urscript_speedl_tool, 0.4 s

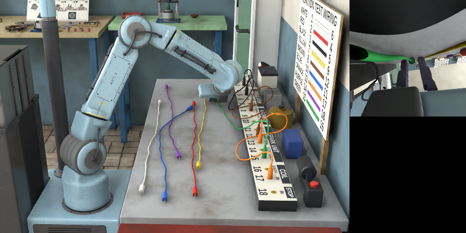R 149 582 1593, -8 68 73, -99 0 -12, 21. Base. Camera 597, 0 38 93, 100 1 0

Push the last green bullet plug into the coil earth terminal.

speedl(in_tool([0.005, 0.000, 0.005, 0.00, -0.01, 0.00]), a=5)
rq_move(254)
set_base([0.000, 0.000, 0.000])
